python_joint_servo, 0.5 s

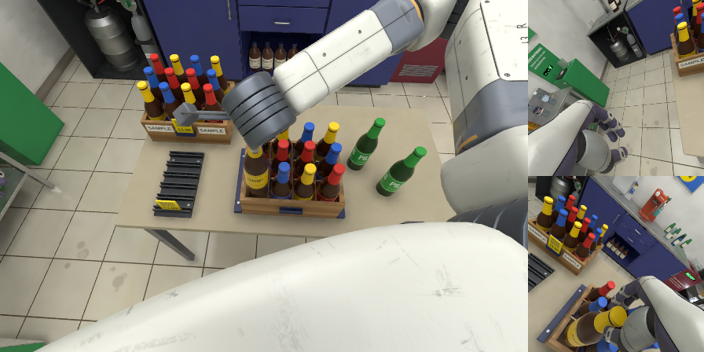R joints 99 35 -106 137 57 -98 124, 420 -117 328, 0 0 -100, 93 -36 0, 21, tips 15 28 124, 24 65 126, 6 63 125, -10 43 56, -22 42 51. L joints 53 83 -59 119 55 -62 53, 501 399 313, 0 0 -100, -98 -18 0, 13, tips 15 -33 125, 24 -61 126, 7 -61 126, -10 -40 66, -21 -39 59. Torso joints 812. Base. Head -20 61. Camera 113 -23 746, 46 -17 -87, -35 -94 0
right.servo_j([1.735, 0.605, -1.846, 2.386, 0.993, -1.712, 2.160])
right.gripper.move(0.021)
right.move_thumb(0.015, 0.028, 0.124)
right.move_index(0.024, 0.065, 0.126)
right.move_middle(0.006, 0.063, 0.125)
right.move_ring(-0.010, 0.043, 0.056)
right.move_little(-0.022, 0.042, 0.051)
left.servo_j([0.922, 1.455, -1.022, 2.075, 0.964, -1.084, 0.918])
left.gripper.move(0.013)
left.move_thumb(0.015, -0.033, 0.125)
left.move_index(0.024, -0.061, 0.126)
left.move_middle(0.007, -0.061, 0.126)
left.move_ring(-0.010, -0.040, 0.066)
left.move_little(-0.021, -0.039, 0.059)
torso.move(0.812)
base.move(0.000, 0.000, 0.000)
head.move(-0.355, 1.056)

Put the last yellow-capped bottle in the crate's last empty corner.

right.servo_j([1.652, 0.610, -1.916, 2.380, 0.852, -1.673, 2.188])
right.gripper.move(0.006)
right.move_thumb(0.017, 0.054, 0.114)
right.move_index(0.021, 0.049, 0.121)
right.move_middle(0.005, 0.050, 0.120)
right.move_little(-0.021, 0.041, 0.051)
left.servo_j([0.931, 1.457, -1.033, 2.076, 0.965, -1.081, 0.919])
left.move_thumb(0.015, -0.034, 0.125)
left.move_index(0.023, -0.060, 0.126)
left.move_middle(0.007, -0.061, 0.125)
